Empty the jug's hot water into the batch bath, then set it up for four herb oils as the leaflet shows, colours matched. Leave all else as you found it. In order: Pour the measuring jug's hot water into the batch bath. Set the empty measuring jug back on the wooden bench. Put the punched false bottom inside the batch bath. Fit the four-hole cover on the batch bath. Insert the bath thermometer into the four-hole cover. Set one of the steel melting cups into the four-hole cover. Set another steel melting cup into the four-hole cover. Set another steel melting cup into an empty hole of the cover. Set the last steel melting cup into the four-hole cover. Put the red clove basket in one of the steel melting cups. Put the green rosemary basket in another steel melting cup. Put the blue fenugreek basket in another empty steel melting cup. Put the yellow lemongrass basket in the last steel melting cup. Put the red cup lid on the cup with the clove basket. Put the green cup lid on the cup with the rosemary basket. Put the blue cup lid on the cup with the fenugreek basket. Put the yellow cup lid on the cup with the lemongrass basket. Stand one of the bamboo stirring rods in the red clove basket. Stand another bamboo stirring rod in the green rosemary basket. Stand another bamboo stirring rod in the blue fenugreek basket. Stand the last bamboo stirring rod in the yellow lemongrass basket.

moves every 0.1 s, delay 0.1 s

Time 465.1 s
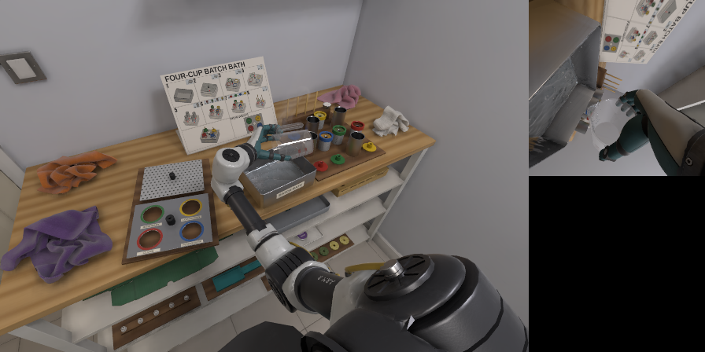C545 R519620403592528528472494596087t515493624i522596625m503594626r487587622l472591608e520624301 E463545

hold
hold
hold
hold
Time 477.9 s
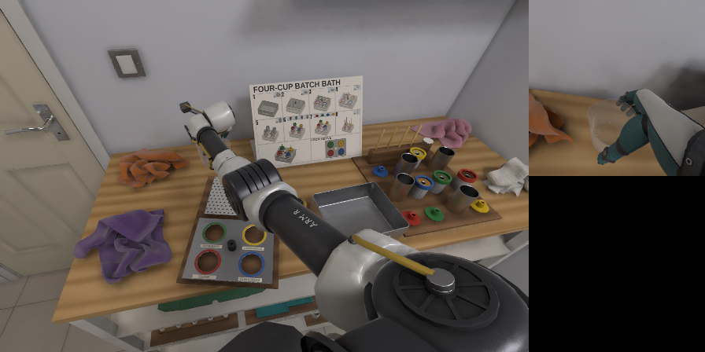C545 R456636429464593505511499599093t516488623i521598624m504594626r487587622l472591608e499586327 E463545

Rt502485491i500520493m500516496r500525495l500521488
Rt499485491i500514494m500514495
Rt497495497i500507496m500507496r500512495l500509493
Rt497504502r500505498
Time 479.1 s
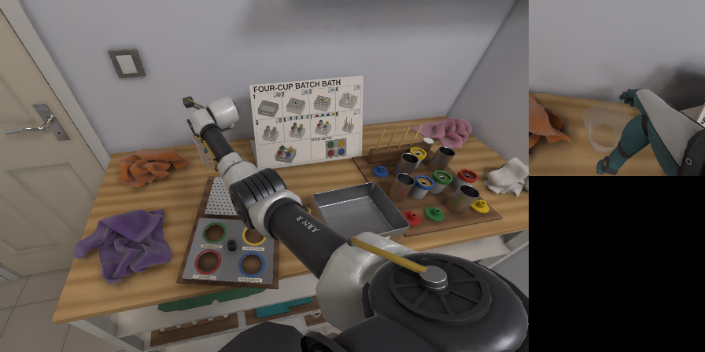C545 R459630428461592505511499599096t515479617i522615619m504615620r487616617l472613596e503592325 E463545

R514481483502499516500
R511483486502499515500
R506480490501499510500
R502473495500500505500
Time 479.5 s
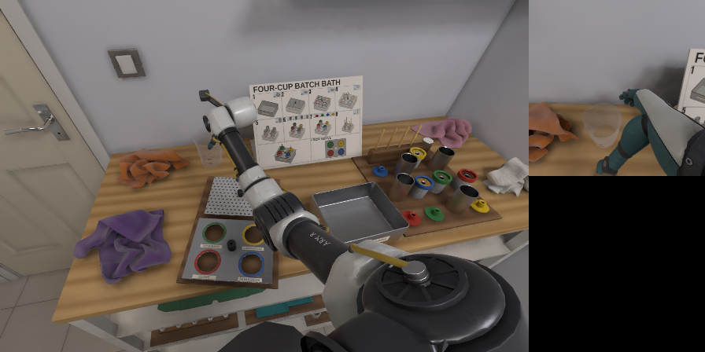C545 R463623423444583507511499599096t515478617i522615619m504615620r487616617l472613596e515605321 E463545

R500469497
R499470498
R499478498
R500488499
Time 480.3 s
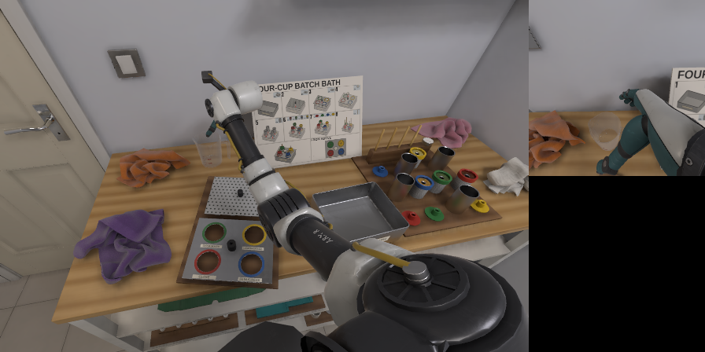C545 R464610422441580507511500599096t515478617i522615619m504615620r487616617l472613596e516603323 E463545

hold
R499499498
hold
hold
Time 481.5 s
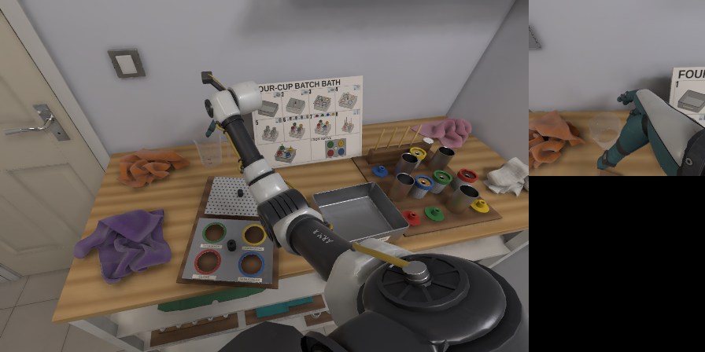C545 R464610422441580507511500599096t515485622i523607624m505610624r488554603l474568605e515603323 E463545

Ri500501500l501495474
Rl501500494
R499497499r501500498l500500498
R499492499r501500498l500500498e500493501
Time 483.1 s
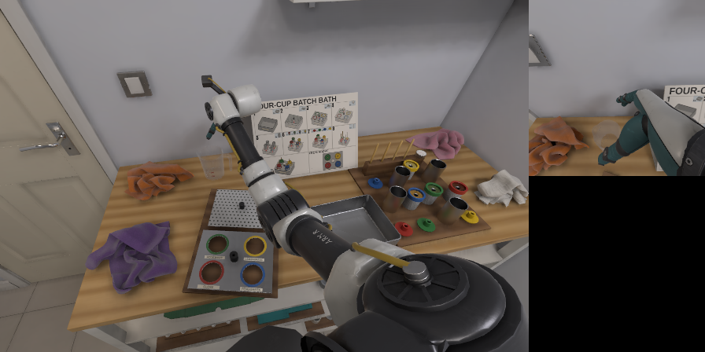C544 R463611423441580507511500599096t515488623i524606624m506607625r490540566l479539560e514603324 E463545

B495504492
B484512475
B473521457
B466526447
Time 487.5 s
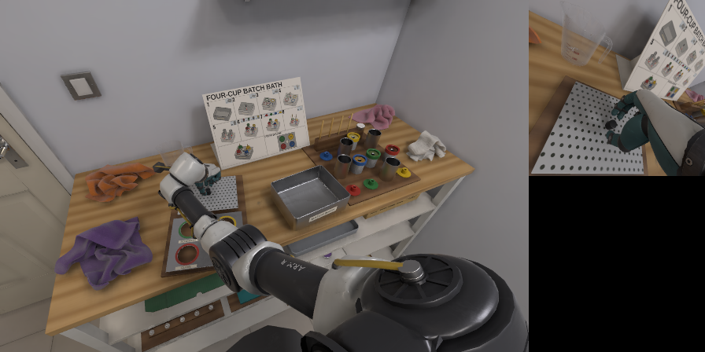C544 R453663398500600500513500599027t515526624i523568625m506568625r490540565l479539559e493608306 E463545

Rt500503500m500498500
Rt500501500m500499500
Rt500503499i500497499m500497499r500500499l500500499
Rt500503500i500495500m500496500r499500500l500500499
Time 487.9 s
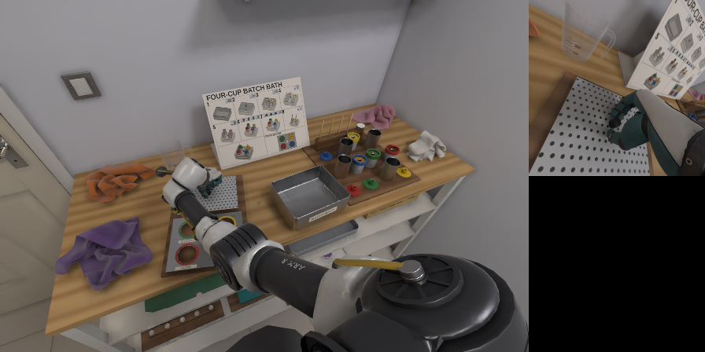C544 R453665398500600500513500599024t515528624i523567625m506566625r490540566l479539560e493608306 E463545

Rm500496500r499500500l501500500
Rt500502501i500497501m500496501r500500501l500500501
Rt500503500i500495500m500496500
Rt500504500i500494500m500495500
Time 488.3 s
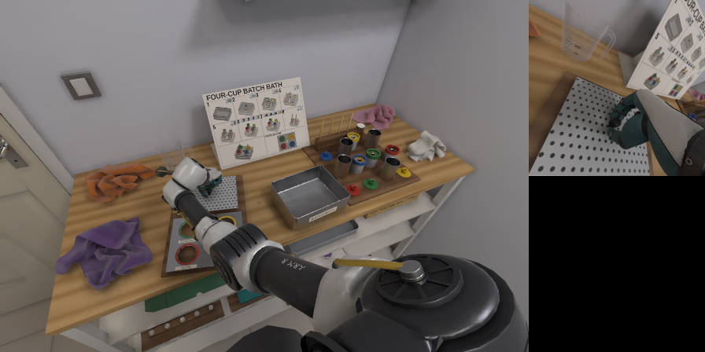C544 R453665398500600500513500599017t515530624i523562626m506562625r490540566l479539560e493608306 E463545

Rt500505500i500493500m500499500
Rt500503499i500498499m500499499r500500499l501500499
Rt500508497i499497498m500497498r500500498l501500498
Rt501513495i499495497m499493497r500500497l501500497
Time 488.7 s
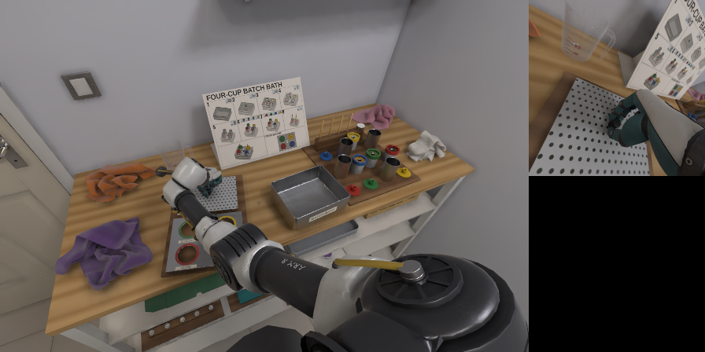C544 R453665398500600500513500599012t515532625i524558626m506560626r490540566l479539560e493608306 E463545

R500496499t501511497m499494498r500500497
R501482499t501511497i499494498r500500497l501500497
R504466498r500500497
R515453498500498500500t501512496i498494498m500493497r500500497l500500498
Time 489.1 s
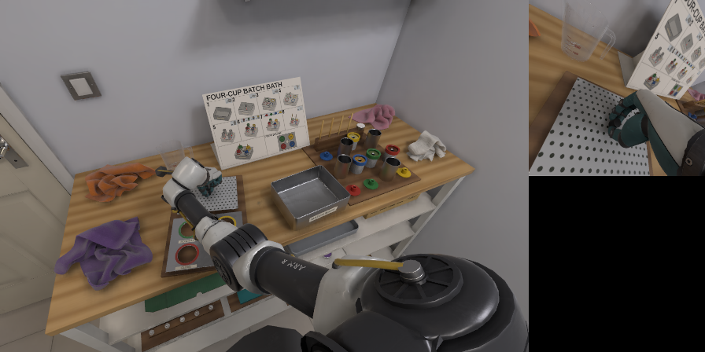C544 R453664398500600500513500599010t515533624i524558625m506559625r490540563l479539557e494608306 E463545

R528452496500497500500t501513496i498493498r500500497l500500498
R544463495500496500500l500500498
R554477494500495500500r500501497l500501498
R561487494500494500500
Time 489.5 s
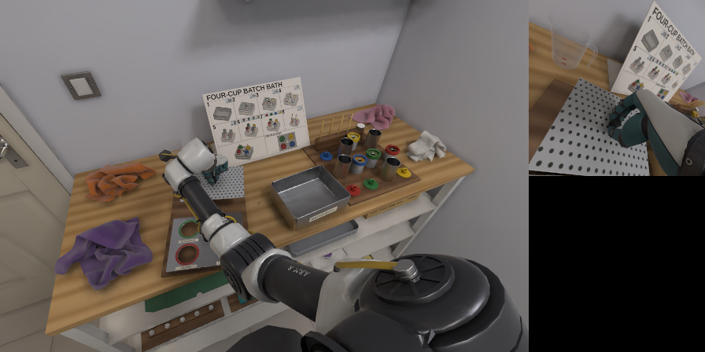C544 R463647397499600500510500600010t515534624i523558625m506559625r490540560l479539554e500614304 E463545

R561491495500493500500
R561494494500494499500r499501498l500501498
R560494494500494499500
R560494494500494500500
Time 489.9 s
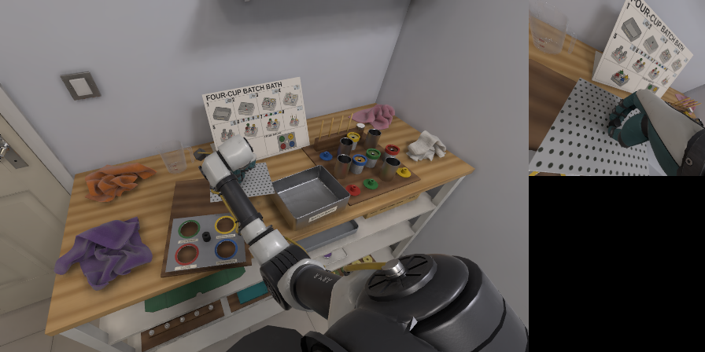C544 R486644395499600500501500600010t515534624i523558625m506559625r490541557l479540552e520623302 E463545

R560494494500494500500r500502499l500501499
R561494494500494500500
R561494494500494500500
R557494494500494500500
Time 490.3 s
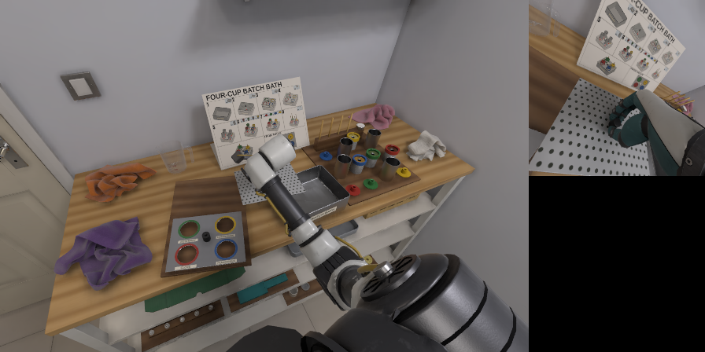C544 R513643393500600501492499600010t515534624i523558625m506559625r490543556l478542551e558622303 E463545

R553494494500495500500
R545494495500495500500
R537495496
R531496497500497499500
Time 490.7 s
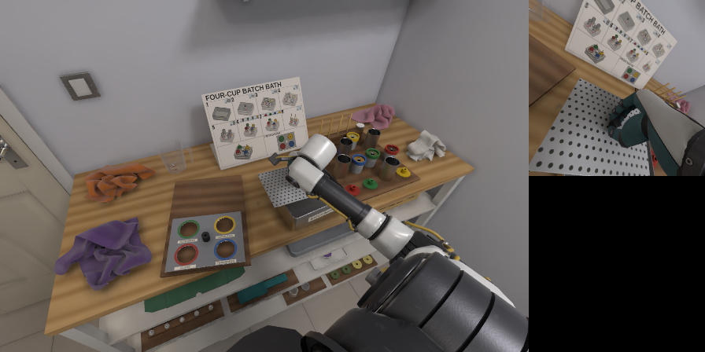C544 R531642392499600501486499599010t515534624i523558625m506559625r490543556l478542551e583607303 E463545

R524500497500497500500
R517506498
R510508499499499500500
hold
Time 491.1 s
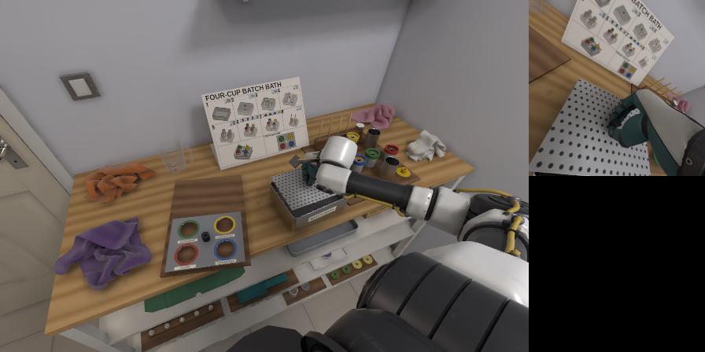C544 R541644390499600500482500598010t515534624i523558625m506559625r490543556l478542551e600582306 E463545

hold
hold
hold
hold
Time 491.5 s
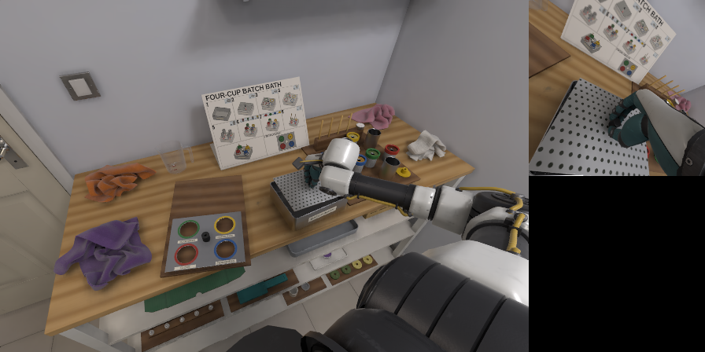C544 R542645391500600500482500598010t515534624i523558625m506559625r490543556l478542551e600583306 E463545

hold
hold
R499498499
R499499499501499500500
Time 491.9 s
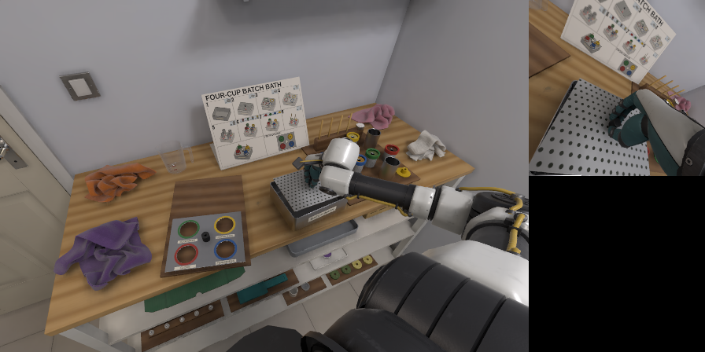C544 R542645391500600500482500598010t515534624i523558625m506559625r490543556l478542551e600583306 E463545

R499501499503497501500
R499505500504495502500
R499507500504495501500
R499509500
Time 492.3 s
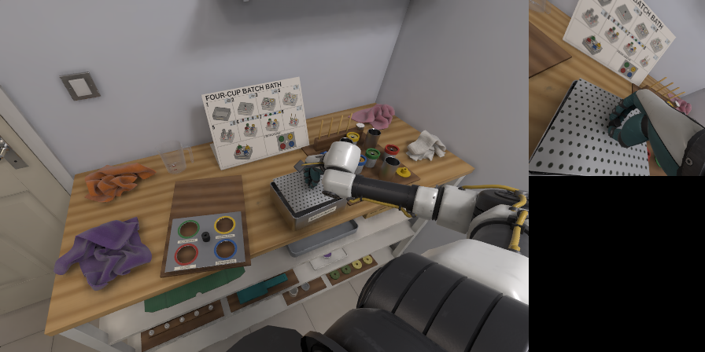C544 R542646391498600503477496597010t515534624i523558625m506559625r490543556l478542551e601582305 E463545

R499511500
R499514499
R499519499
R499525499
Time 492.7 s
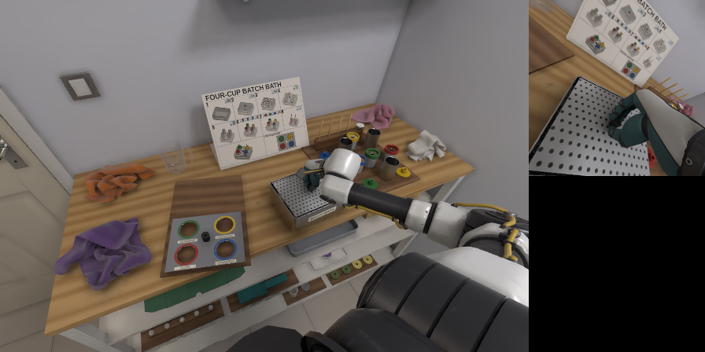C544 R542651391498600505476495597010t515534624i523558625m506559625r490543556l478542551e598591301 E463545

R498528500
R498527499
R499520499
R499513499
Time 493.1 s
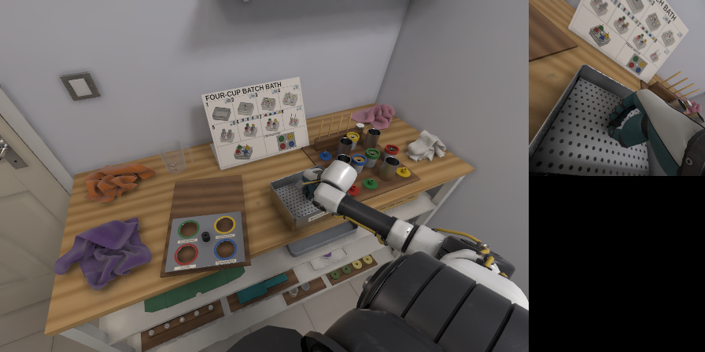C544 R542662391498600504476495597010t515534624i523558625m506559625r490543556l478542551e591605296 E463545

R499505500
hold
hold
hold
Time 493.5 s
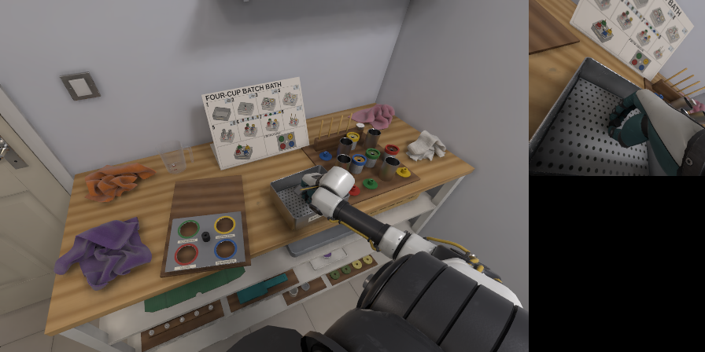C544 R542666391498600505476495597010t515534624i523558625m506559625r490543556l478542551e588609295 E463545

hold
hold
R500499500
hold
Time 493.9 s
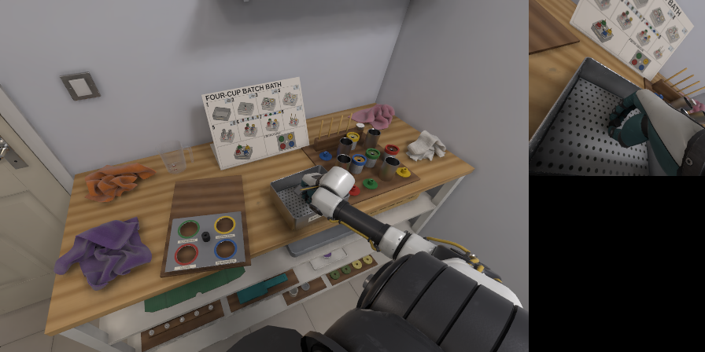C544 R542666391498600505476495597010t515534624i523558625m506559625r490543556l478542551e588609295 E463545

hold
Rt500513496m500493497
hold
hold
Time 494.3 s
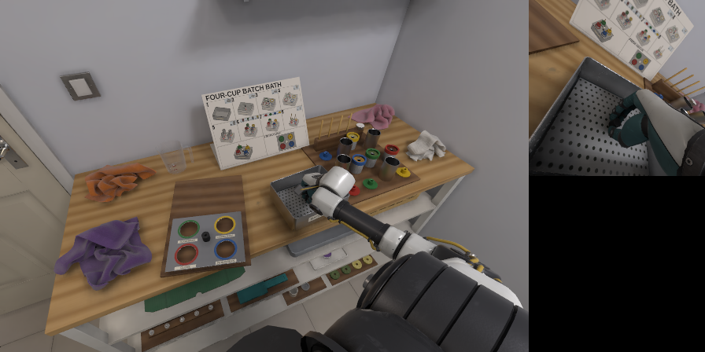C544 R542666391498600505476495597010t515534624i523558625m506559625r490543556l478542551e588609295 E463545

Rt500506499i499496499m500496499
Rt501500500i500500501m500499500
Rt500498500i500502500m500502500
Rt500496500i500504500m500504500
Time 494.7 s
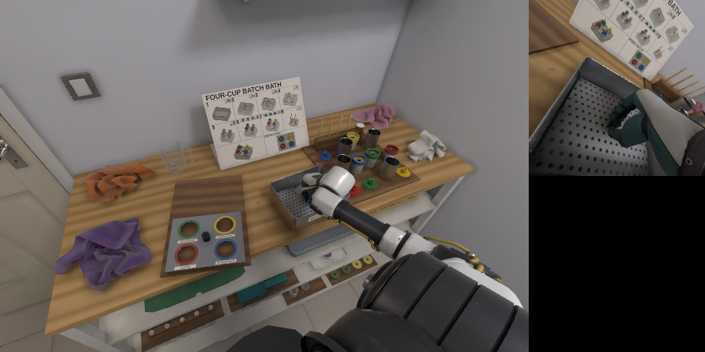C544 R542666392498600505476495597011t515533624i523558626m506559626r490543556l478542551e588609295 E463545

Rt500492500i500509499m500510500r500499502l500499501
Rt500490500i500511499m500509500r500497503l501497503
Rt500490500i500507500m500506500r500498506l500499504
Rt500492500r500499504l501499503
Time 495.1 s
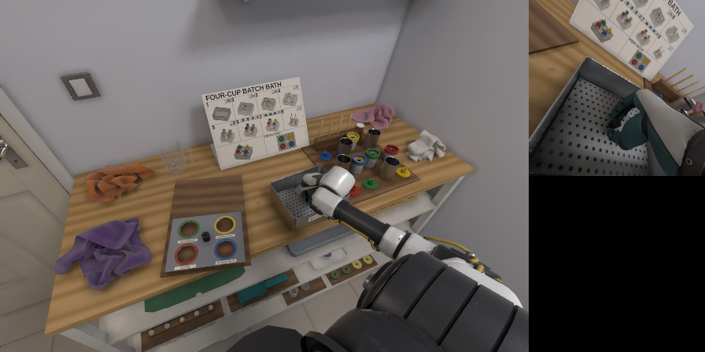C544 R542666391498600505476495597025t515527624i523566625m506568626r490542557l478541552e588609295 E463545

R499491499t500494500r500500503l501499506
R499476499m501499500r500500502
R495459498500497500500t500503500i500498499m500498499r500500504
R486449494500494500500t500510499i500496499m500496499r500500502l500501500
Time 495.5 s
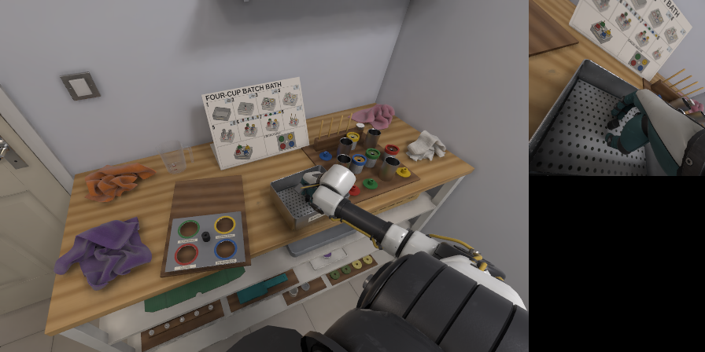C544 R542663391498600504476495597035t515519624i523569626m506569626r490540562l479539558e590606296 E463545

R472455487500489500500t500501501i500500499m500501500r500500503l500500501
R458470480500485500500t500501500i500502500l500500501
R451488476499481499500t500497501i500504501m500504501
R448498475499479499500m500502500
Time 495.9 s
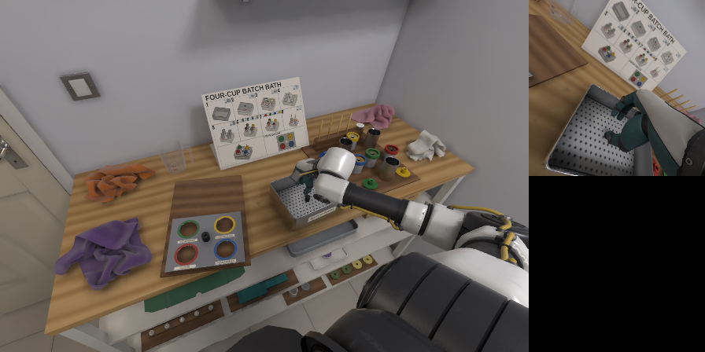C544 R533647387498600505463495593030t515523624i523568625m506568625r490540565l479539559e597592302 E463545

R448503476499479499500i500502500m500502500
R448504477499479500500
R449504477500479499500t500499500i500502500m500502500
R450504477500479499500
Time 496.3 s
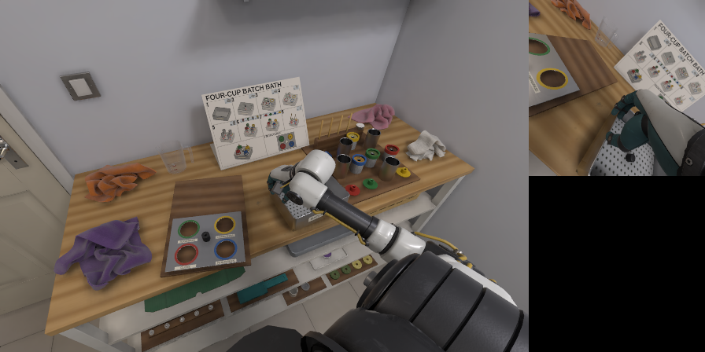C544 R513647378498600503439497579034t515522625i523571625m506571625r490540566l479539560e582613297 E463545

R449504476500479499500t500498500m500502500
R450504476499479499500m500501500
R450504476499479499500t500498500i500501500m500501500
R449504476499479499500
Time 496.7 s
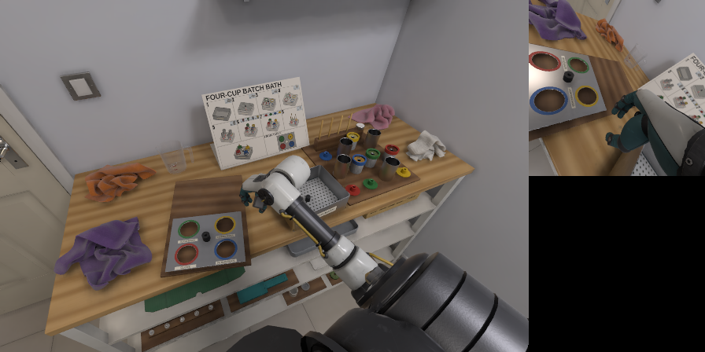C544 R494649368499600502419498559037t515521625i523572626m506573625r490540566l479539560e559626293 E463545

R449504476500479500500t500498500i500502500m500501500
R448504475500478500500t500499500m500501500
R452504477500480499500t500499500m500502500
R455503478500482499500t500499500i500501500
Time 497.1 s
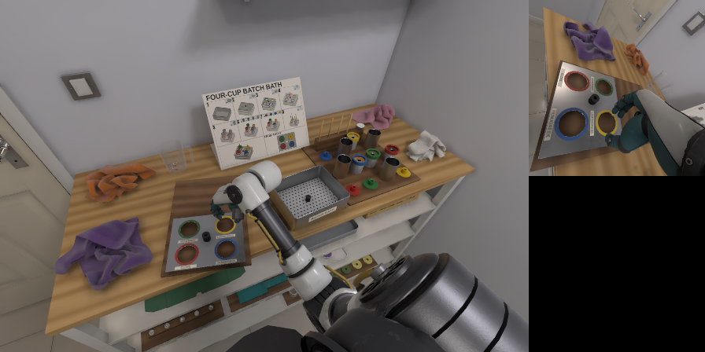C544 R475652359499600501406499533040t515519625i523574626m506574625r490540566l479539560e535631289 E463545

R464506483500486499500
R477511488500491500500
R489512494500496500500
hold
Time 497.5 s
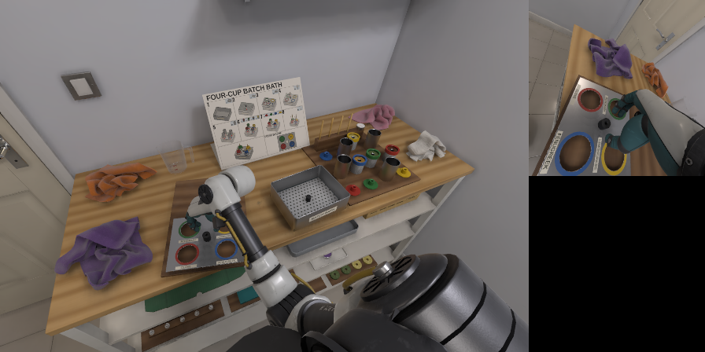C544 R460656352500600501401500513042t515519625i523575626m506575625r490540566l479539560e519631285 E463545

hold
R500498499500500500500
hold
hold
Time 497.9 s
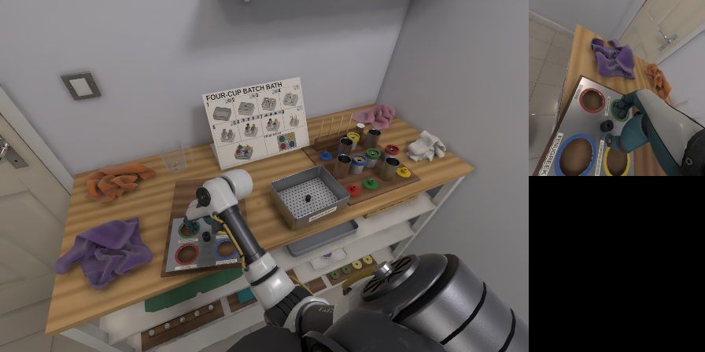C544 R459657352500600500401500513042t515519625i523575626m506575625r490540566l479539560e519631285 E463545

hold
hold
R500507499t501503500i500498500m500498500
R500516499t501508499i500496499m500496499r500500498l500500498
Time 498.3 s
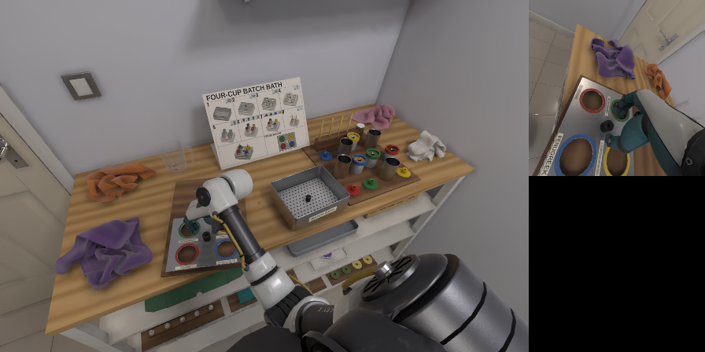C544 R460657352500600500401500513042t515519625i523575626m506575625r490540566l479539560e519631285 E463545

R500521498t500502500i500499500m500499500r500499500l501500500
R500518498t500507499i500496499m500497499r500500499l500500499
R500511498t499500500i500497500m500497500r500500501l500500501
Rt500505499i500498499l500501500
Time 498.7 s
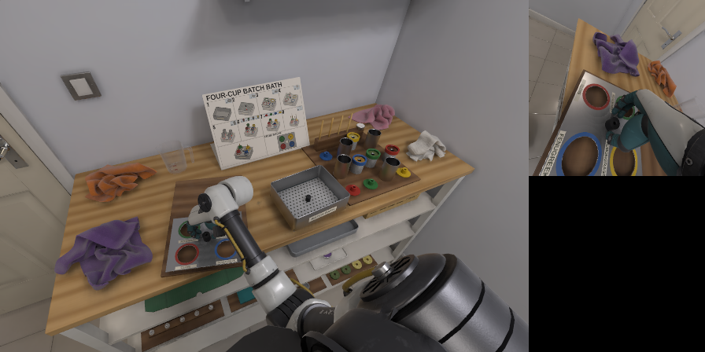C544 R460664352500600500401500513035t515523624i523573625m506573625r490540565l479539559e520631284 E463545

R499499499t500498501i500499501l500500501
Rt500504500i500499500l500500499
Rt500502501i500497501m500496501l501500500
Rt500504500i500495500m500496500
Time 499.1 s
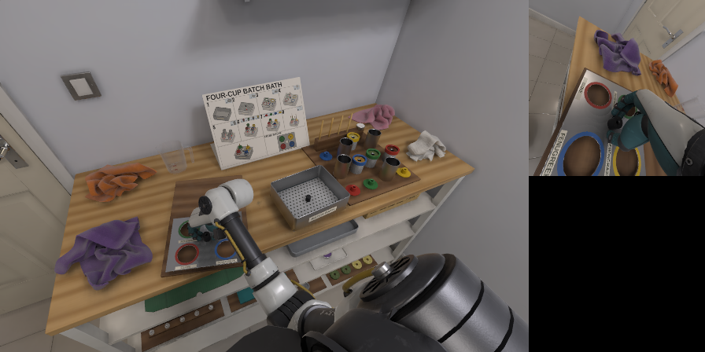C544 R460665352500600500401500513028t515526624i523569625m506570625r490540566l478539559e520631283 E463545

Rt500504500m500495500l500500501
Rt500505500i500494500m500494500
Ri500495500
Rt500499500i500495500m500500499
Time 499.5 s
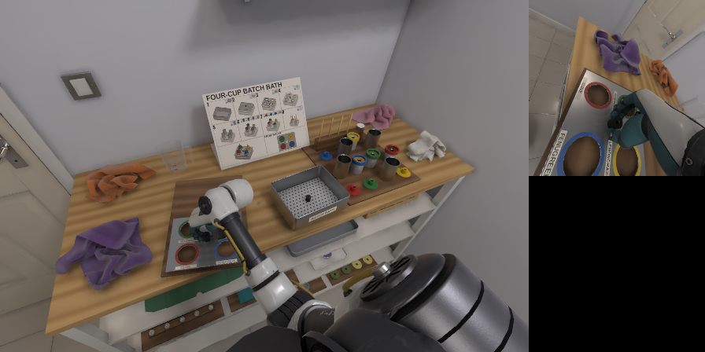C544 R460665352500600500401500513020t515530624i523565625m506565625r490540566l479539560e520631283 E463545

Rt500502499i500499499m500498499
Rt501509498i500497499m500495498r500500499l501500499
Rt501515496i499494498m500492498r500500497l501500497
R500496499i499495499
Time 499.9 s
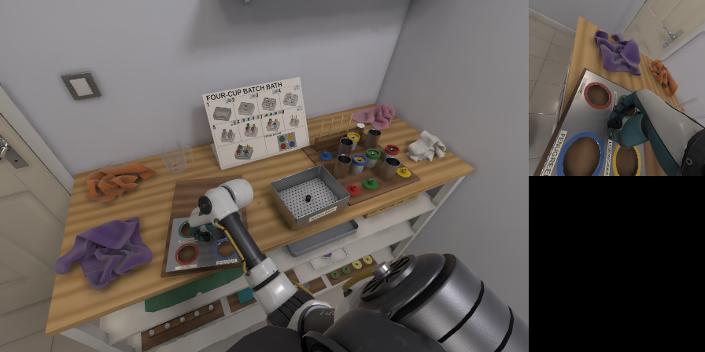C544 R460665352500600500401500513018t515530624i524562625m506564625r490540566l479539560e520631283 E463545

R501482500i499495498r500500497l501500497
R504466501500499500500r500500497l501500497
R514453507500498500500t501514496i499494498m499492497
R526452512500497500500t501516495i499493498m499491496r500500497l500500498
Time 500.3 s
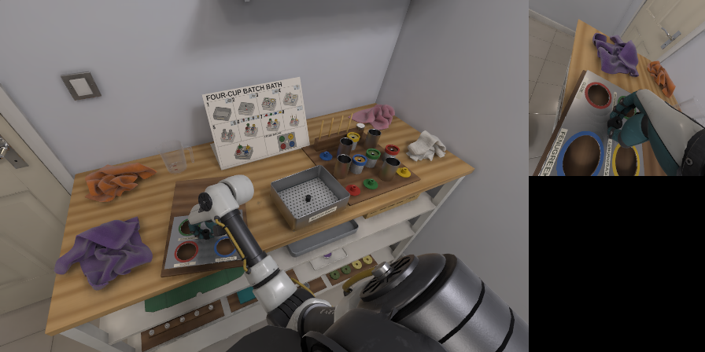C544 R460660352500600500401500513016t515532624i524562625m506564626r490540562l479539556e520631284 E463545

R541463519500496500500t501517494i499492498m499490496r500500497l500500498
R550477522500494500500m500490496l500500498
R556489525500494500500r500501498l500501498
R556492525500494500500
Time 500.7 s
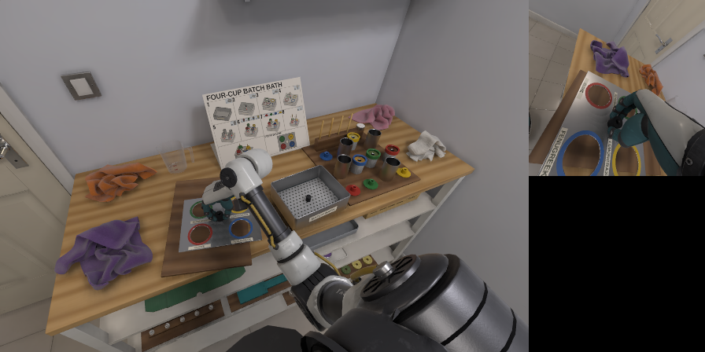C544 R477646360500600500400500506015t516533624i524561625m506563626r491540558l479539553e543626301 E463545

R556493525500494500500
R556494525500494500500r499501499l500501499
R556494525500494500500
R556494526500494500500
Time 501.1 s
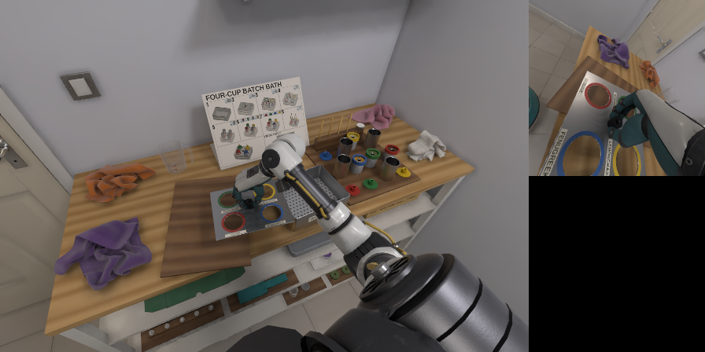C544 R496644369500600501400500499015t515533624i524561625m506563626r490541557l479540552e563616308 E463545

R555494526500494500500r500501499l500501499
R555494526500494500500
R555494525500494500500
R555494525500494500500
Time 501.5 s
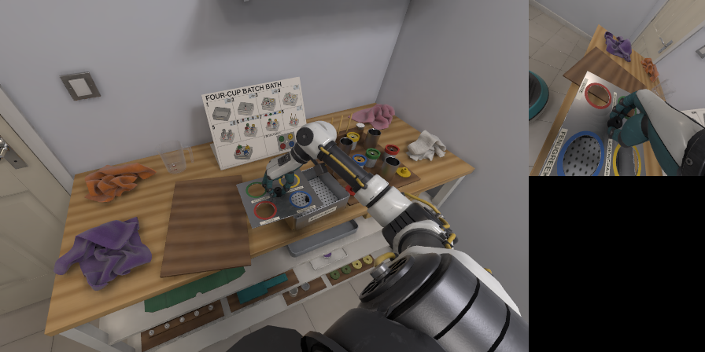C544 R518643380500600500400500491015t516533624i524561625m506563626r490542556l478542551e578601315 E463545

R551494523500494499500
R543496519500495499500
R530502513
R518508507500498500500
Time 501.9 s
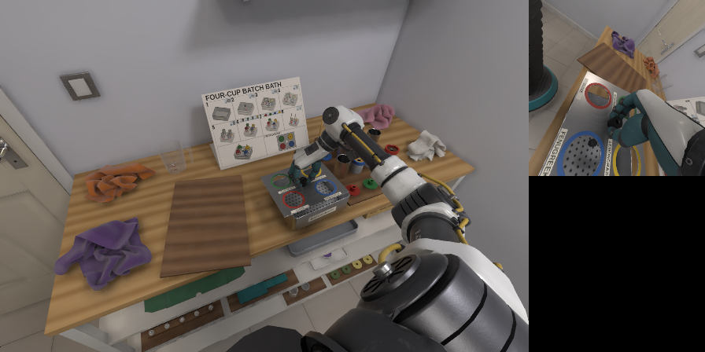C544 R538642389500600500401500483015t515533624i524561625m506563626r490542556l478542551e580593319 E463545

R507508501
hold
hold
hold
